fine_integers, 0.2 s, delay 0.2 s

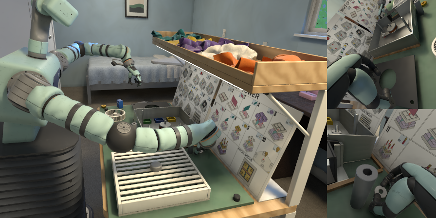R 681 -236 10, -21 35 -92, 86 50 0, 10, tips 15 23 91, 15 54 91, 6 38 53. L 498 285 146, 1 0 -100, -64 77 0, 19, tips 14 -17 90, 14 -61 92, 5 -36 62. Base. Camera 296 -978 521, 27 89 -37, 96 -27 4
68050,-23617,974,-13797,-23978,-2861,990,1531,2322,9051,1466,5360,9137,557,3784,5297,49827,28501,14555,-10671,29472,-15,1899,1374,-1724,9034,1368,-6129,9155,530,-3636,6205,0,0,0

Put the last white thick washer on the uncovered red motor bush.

68100,-23630,3635,-13799,-23965,-2869,0,1432,2720,8925,1566,4804,8994,559,3792,5294,49868,28472,14547,-10671,29472,-4,1937,1378,-1717,9034,1332,-6129,9155,532,-3654,6178,2,8,0
